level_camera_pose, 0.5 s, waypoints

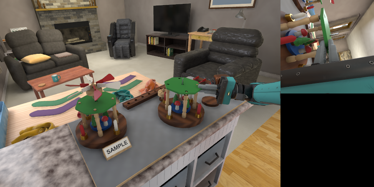R 248 325 618, -96 -3 27, 3 -100 0, 8. Camera 1350, -3 48 88, 100 5 0
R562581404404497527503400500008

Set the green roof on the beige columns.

R562580404404500527500400500000
